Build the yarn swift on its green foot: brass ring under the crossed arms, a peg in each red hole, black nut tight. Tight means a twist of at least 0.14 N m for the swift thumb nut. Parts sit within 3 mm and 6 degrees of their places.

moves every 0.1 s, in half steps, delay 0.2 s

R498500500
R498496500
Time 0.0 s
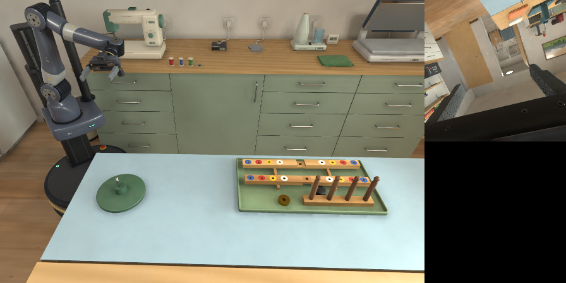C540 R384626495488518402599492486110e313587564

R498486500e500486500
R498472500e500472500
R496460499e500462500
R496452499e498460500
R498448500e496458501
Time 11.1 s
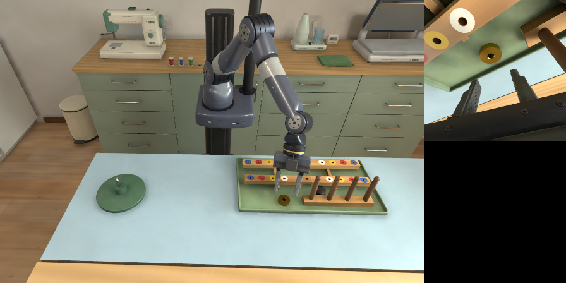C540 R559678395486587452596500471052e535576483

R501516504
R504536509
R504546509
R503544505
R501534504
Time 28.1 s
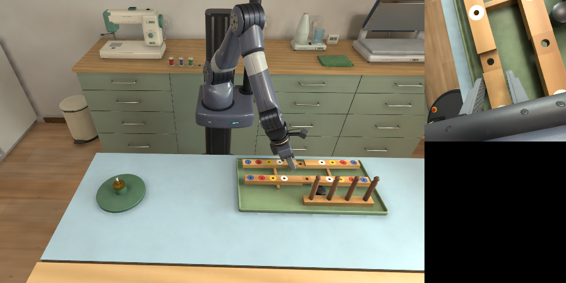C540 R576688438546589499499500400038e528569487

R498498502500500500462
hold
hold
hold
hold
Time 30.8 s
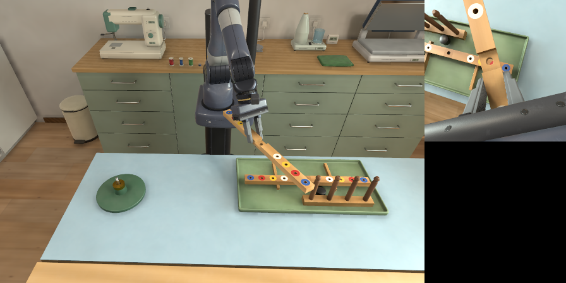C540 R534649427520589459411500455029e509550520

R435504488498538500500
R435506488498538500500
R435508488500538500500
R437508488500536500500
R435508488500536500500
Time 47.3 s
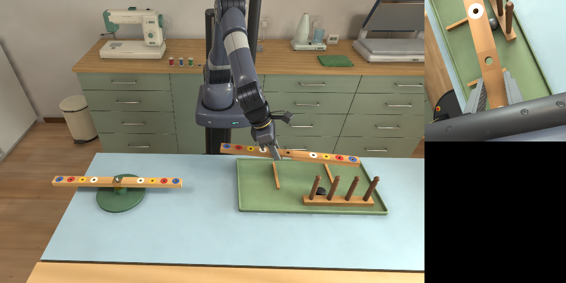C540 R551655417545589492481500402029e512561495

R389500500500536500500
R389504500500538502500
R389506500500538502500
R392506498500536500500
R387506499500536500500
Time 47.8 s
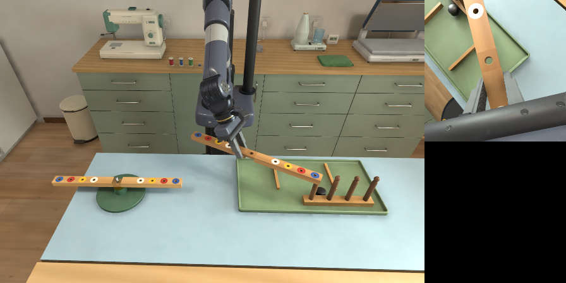C540 R522654416539589477449500414029e502557502

R389506500500536500500
R387506499498536502500
R387508499500538502500
R387508499500538500500
R387506499500536500500
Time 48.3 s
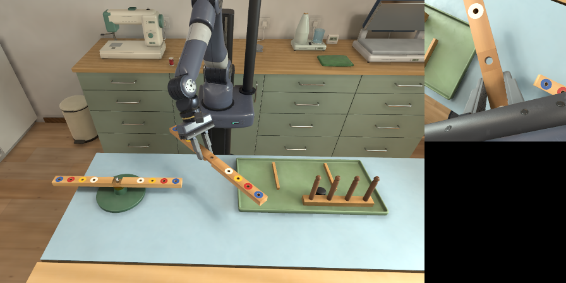C540 R492656416529589465423500437029e494557504

R387506501498536500500
R389506502498536500500
R389506502500538502500
R389508502500536502500
R387506501500536500500
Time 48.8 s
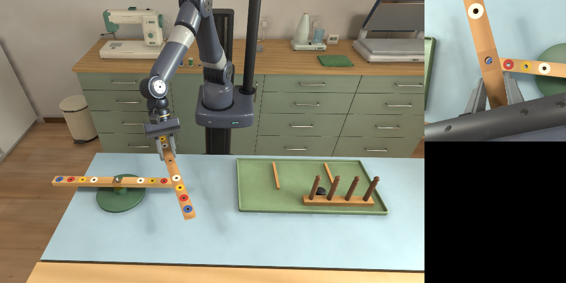C540 R461659415516589457405501468029e484559503

R389508502500532500500
R395514501500524502500
R403524503500518502500
R426534502
R452540502498504502500
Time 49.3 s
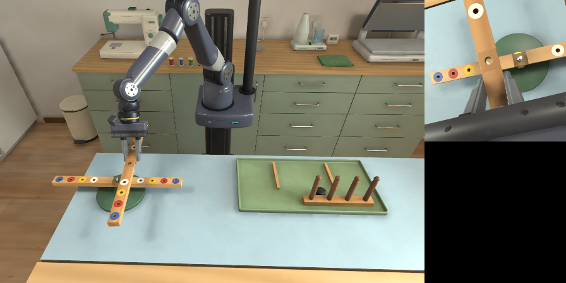C540 R431662415501589455400500498029e473565499

R479530501
R496516501
R502506500500500500500
R502500500
hold
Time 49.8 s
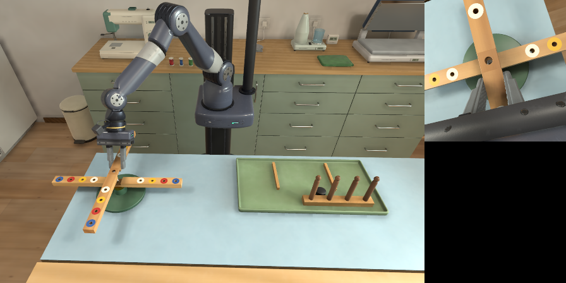C540 R419671415499589455400500503029e465571496

hold
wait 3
R504498501
hold
R502496502
hold
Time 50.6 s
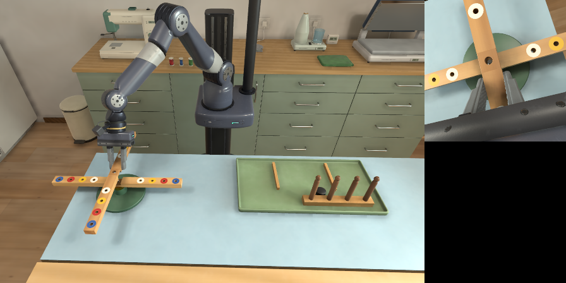C540 R419671415499589455400500503029e465571496

hold
R502498498
R503500497498498500500
R502504498
R502506500
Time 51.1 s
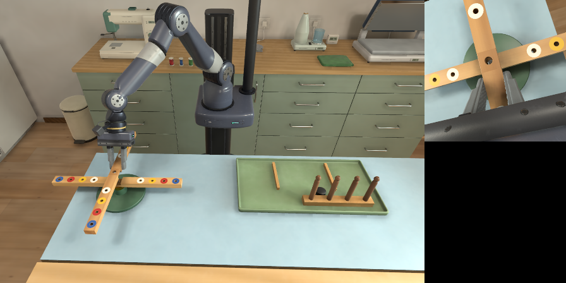C540 R420671415499589454400500502029e465571495

R502508502
R502510502
R500510502
R500510502
R500508502
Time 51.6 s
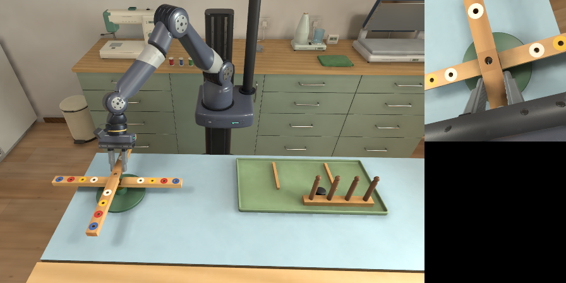C540 R420673415499589454400500502029e464572495

R502508502
R502508502
R502510500
R502510500
R502514502
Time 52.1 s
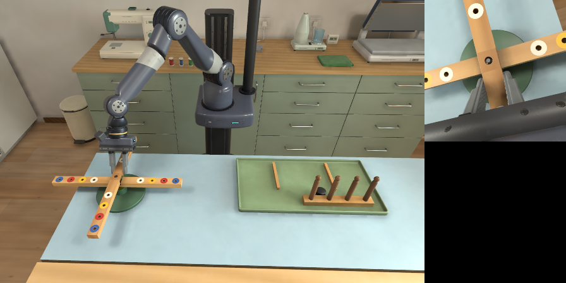C540 R419676415499589454400500502029e464573494

R502518502504500499500
R502520502
R500512500
R500514500
R500498500500500500500
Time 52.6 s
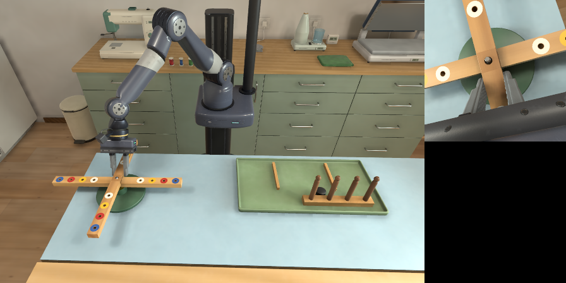C540 R420678415499588453400500502029e463574493

R500496500502500500500
R500496500502500500500
hold
hold
hold
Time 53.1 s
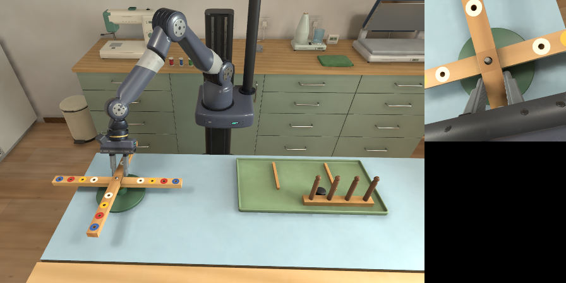C540 R419679414499589454400500502029e463575493

R502498502
R502502502500500500500
R500506502
R500510502
R502508502
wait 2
R500498502500500500500
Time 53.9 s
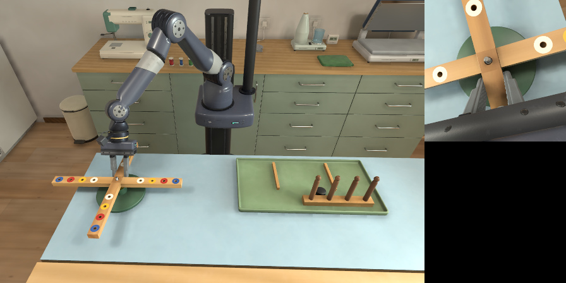C540 R420680414499589454400500502029e462575492

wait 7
R500498502500500500515
hold
hold
hold
hold
R503486505
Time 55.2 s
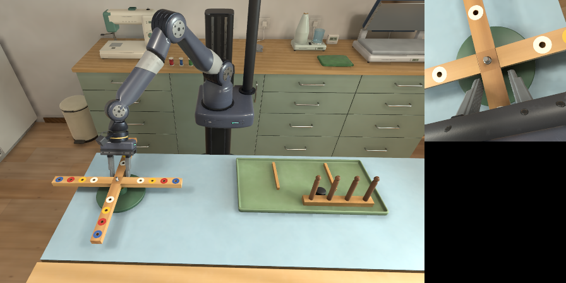C540 R419680414499589454400500501044e462575492

R504470511
R511452513
R526440514500500500491
R551446511
R575458504
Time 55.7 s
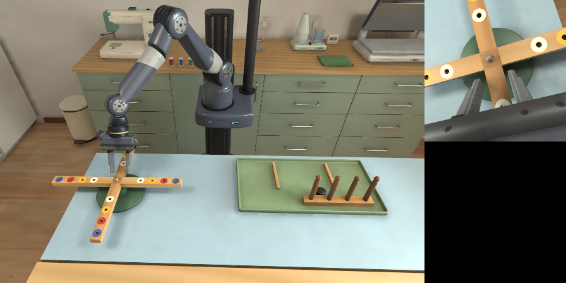C540 R421673416499589454400500501044e467570497

R593472498
R602484494498498500500
R606490493
R608492493
R610492492498498498500
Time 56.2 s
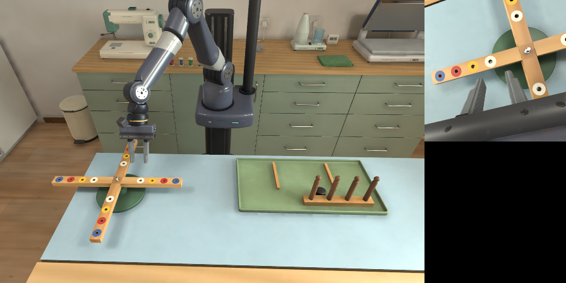C540 R444664417499588453400500501035e481561502

R608492492497498497500
R606492493
R608492493498498500500
R606494493
R608492493498498500500
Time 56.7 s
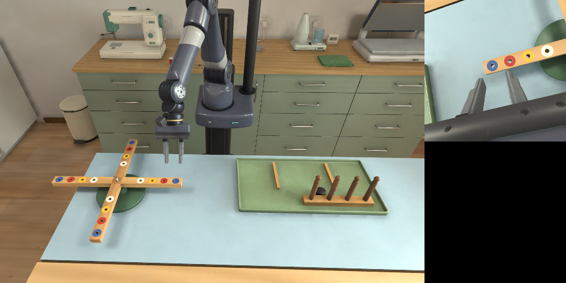C540 R471663415500588452400500500035e492557504

R606492493
R608492492497498497500
R608494492
R608492493498498498500
R608492493
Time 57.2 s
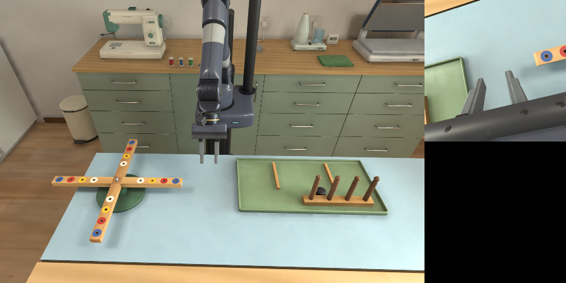C540 R503661412500587451400500499035e505555506

R608492493498498500500
R608494493496498499500
R608492493
R608492495498498498500
R606492493
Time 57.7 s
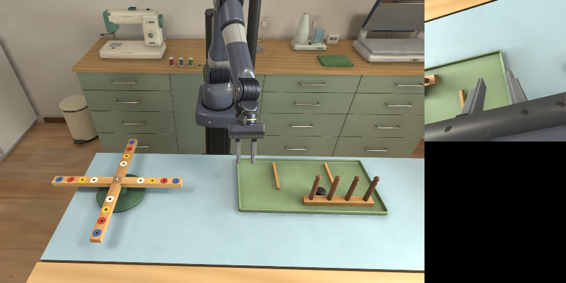C540 R530659410501586449400499498035e514556505

R604492493498498498500
R608494493
R606494495498498500500
R602496492
R591504488
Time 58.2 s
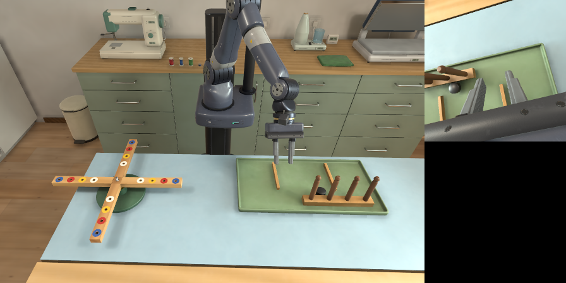C540 R560657408502586448400500497035e526560501

R576516482498500498500
R547518484
R519514488
R506508493
hold
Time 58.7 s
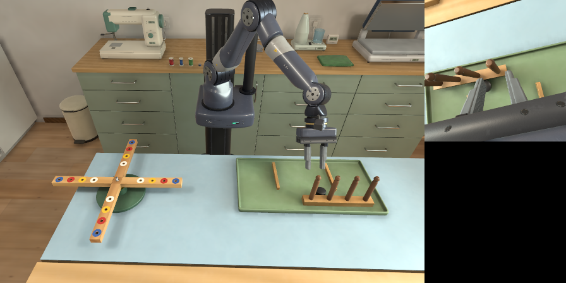C540 R582660405502585447400500497035e538568495

hold
hold
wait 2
R495498503
hold
hold
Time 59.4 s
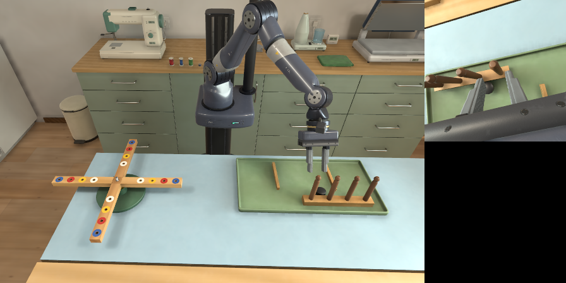C540 R583661404502585447400501496035e539569494

hold
R497510493
R496522483500498500500
R495534474
R496538470498500500500
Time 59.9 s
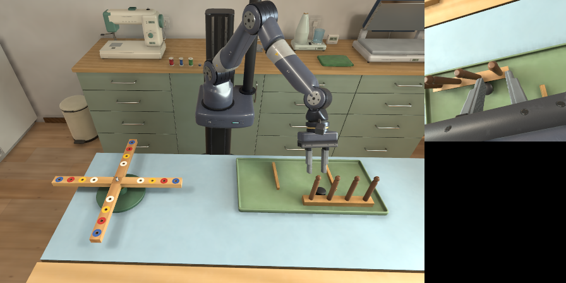C540 R583663403502585447400500496035e539569493

R498536473
R498526483
R498516489
R497510493
hold
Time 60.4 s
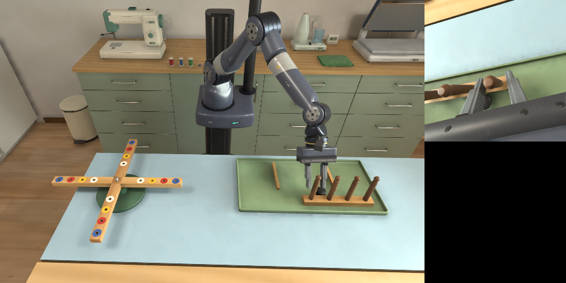C540 R582672396503585447400500496035e541576486

hold
R500498502500500500465
R500498502
hold
hold
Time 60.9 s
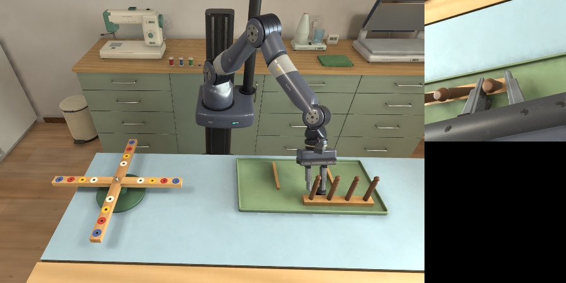C540 R582674395503585447400500496027e541577485

hold
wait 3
R498484502
R498470502
R493458503
R485454503
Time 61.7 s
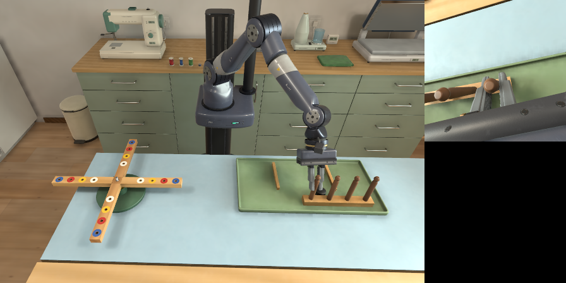C540 R582671395503585447400500496015e541576486

R454456504
R423466507
R402474507
R394484507
R390488508500502502500
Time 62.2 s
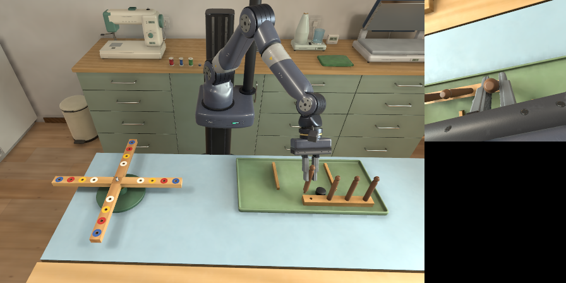C540 R573662396503585447400501496015e534570490

R392490508
R392490508
R390490508500502500500
R390490508500504500500
R390490508
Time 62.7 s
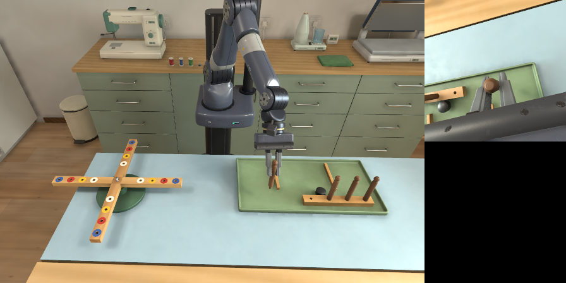C540 R544659397502585447400500496015e520562495

R390492508500502502500
R390490508500502502500
R392490508
R392490508500502500500
R390492508500504502500
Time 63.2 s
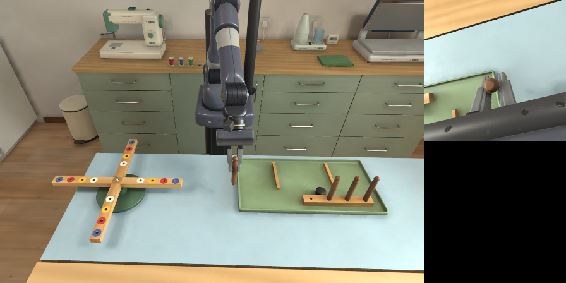C540 R514656399501584446400500498015e508558499

R390492508
R390490508
R392490508500502500500
R392492508502504500500
R393492509
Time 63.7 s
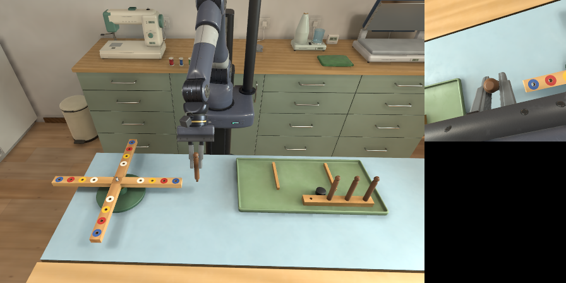C540 R485654401500584446400500500015e497558501

R392490508500502502500
R392490508
R390492508500502500500
R393492509500504500500
R393490509
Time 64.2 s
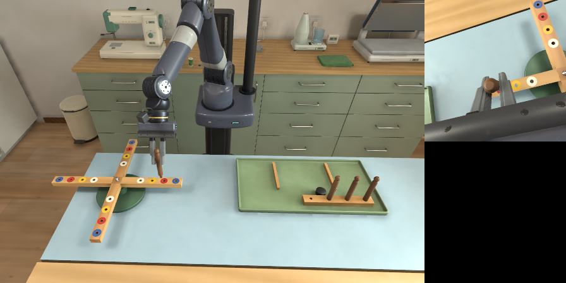C540 R455652402500584446400500501015e486560500

R395490509500502502500
R392490508
R393492509500502500500
R393492509500504500500
R394490507
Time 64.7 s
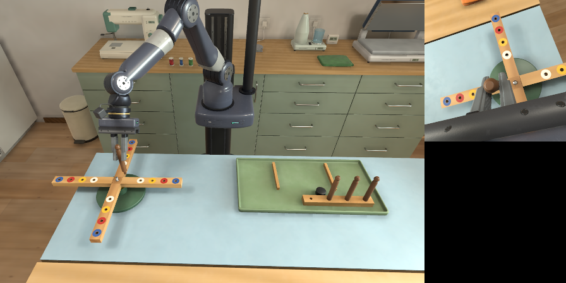C540 R422649404499584447400500503015e469568497

R392490507
R393492509500502502500
R398500508
R408510508
R429524507
